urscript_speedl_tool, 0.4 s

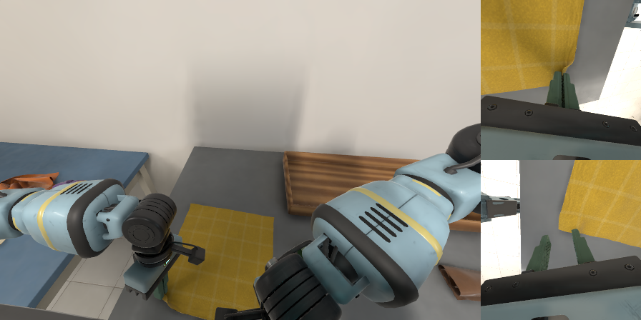R 62 462 49, 0 100 0, -32 0 95, 36. L -179 490 111, -10 95 -29, -31 -31 -90, 2. Base. Head 7 41. Camera 514, 0 66 75, 100 0 0

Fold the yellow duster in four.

speedl(in_tool([0.014, 0.002, 0.040, -0.10, 0.02, 0.33]), a=5) # right
rq_move(172) # right
speedl(in_tool([0.000, 0.000, 0.000, 0.00, 0.00, 0.00]), a=5) # left
rq_move(248) # left
set_base([0.000, 0.000, 0.000])
set_head([0.00, 0.00])
